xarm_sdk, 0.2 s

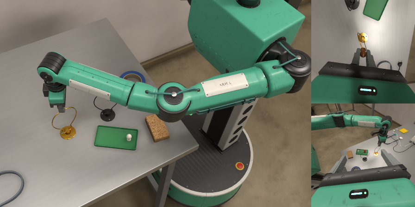R 381 -334 454, 48 73 -49, 86 -49 12, 110. L 679 -176 183, 0 0 -100, 53 85 0, 18. Camera 924 550 1272, -39 -42 -82, -79 60 7
right.set_servo_cartesian([380.6, -334.4, 453.7, 165.8, -59.8, 72.8])
right.set_gripper_position(850)
left.set_servo_cartesian([679.4, -176.1, 182.9, 179.9, 0.0, 147.7])
left.set_gripper_position(141)

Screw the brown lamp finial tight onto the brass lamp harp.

right.set_servo_cartesian([380.6, -334.3, 453.7, 165.6, -59.8, 72.9])
left.set_servo_cartesian([680.2, -176.7, 183.8, 179.8, 0.1, 119.8])
left.set_gripper_position(103)
